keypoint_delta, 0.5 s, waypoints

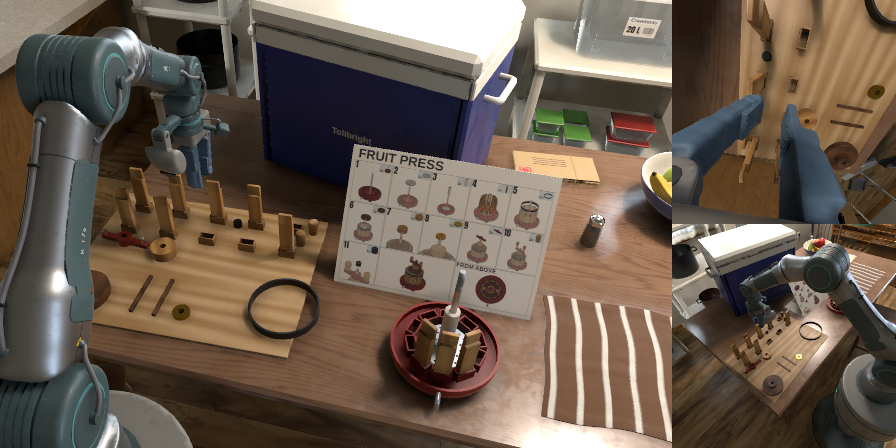R -285 769 982, 0 100 -1, -29 -1 -96, 27. Base. Camera 1706, 2 67 74, 100 -2 0

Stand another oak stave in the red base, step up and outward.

R426515558496500504505501501 B500500500
